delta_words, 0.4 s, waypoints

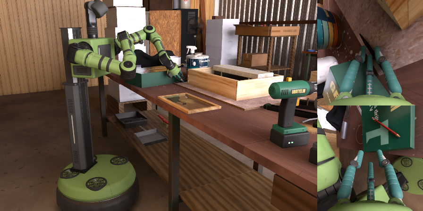R -183 196 1868, 14 60 79, 81 39 -44, 38. L 168 379 1964, 56 72 41, 21 35 -91, 24. Camera 993, 0 28 96, 100 1 0

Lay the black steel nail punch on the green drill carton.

R right 2 down 1 away 1 tipaway 0 L right 2 down 8 away 4 tipaway 0 close 16
